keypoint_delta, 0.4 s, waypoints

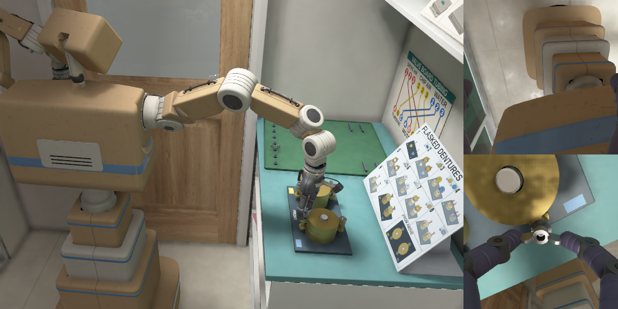R 254 792 858, 0 100 0, -56 0 -83, 34, tips 0 -26 146, 0 25 146. L -567 723 1274, 0 100 0, 100 0 -7, 126, tips 0 75 146, 0 -74 147. Base. Camera 895, 2 57 82, 100 -4 0

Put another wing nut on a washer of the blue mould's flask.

R500501500506499509495499493t500494500i500506500 L500500500500500500500500500 B500500500
